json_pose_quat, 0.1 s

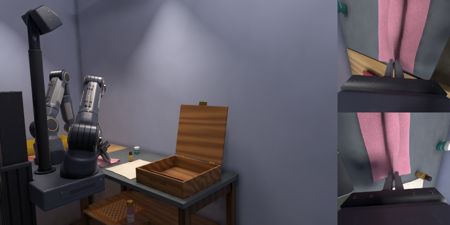R 399 157 34, 50 1 -87, 87 2 50, 6. L 395 368 33, 50 1 -86, -86 -2 -50, 4. Base. Camera -480 -1206 494, 72 69 -12, 69 -72 -3
{"right": {"position": [0.399, 0.157, 0.034], "rotation": [0.182, 0.675, 0.691, 0.183], "gripper": 0.006}, "left": {"position": [0.395, 0.368, 0.033], "rotation": [0.186, -0.689, 0.676, -0.184], "gripper": 0.004}, "base": [0.000, 0.000, 0.000]}

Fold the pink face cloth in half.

{"right": {"position": [0.383, 0.156, 0.033], "gripper": 0.007}, "left": {"position": [0.383, 0.368, 0.032], "rotation": [0.187, -0.689, 0.676, -0.185], "gripper": 0.000}}
